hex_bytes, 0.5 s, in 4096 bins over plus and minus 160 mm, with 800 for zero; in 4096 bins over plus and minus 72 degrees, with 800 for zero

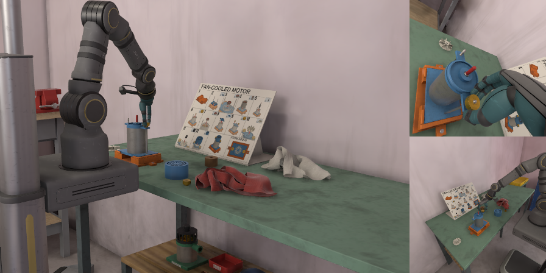R -212 309 1773, 0 100 -3, 5 2 100, 28, tips 12 19 105, 21 59 106, 6 60 105. Base. Camera 463, 0 20 98, 100 -1 0

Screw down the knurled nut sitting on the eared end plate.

8018087F87F67F31DBA648008008007FC80D7FD800800800800800800
